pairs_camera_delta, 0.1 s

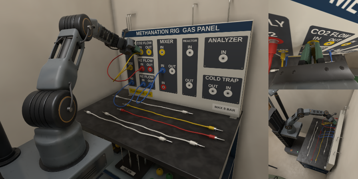R 17 -246 1069, 78 19 60, 63 -34 -70, 14. Base. Camera 485, -10 -93 -35

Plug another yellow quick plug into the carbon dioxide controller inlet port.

position x=+11 y=-5 z=+14 rotation rx=+0.8 ry=-0.4 rz=-0.7 grip=-14
